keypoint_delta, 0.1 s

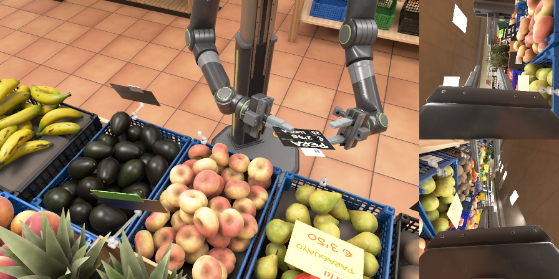R 191 591 544, 73 -9 -67, 18 -93 32, 1. L 311 615 551, -82 -32 -47, -18 93 -32, 40. Camera 880, -2 75 66, 100 2 0

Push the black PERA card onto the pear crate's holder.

R526509513501495503500504500 L500500500
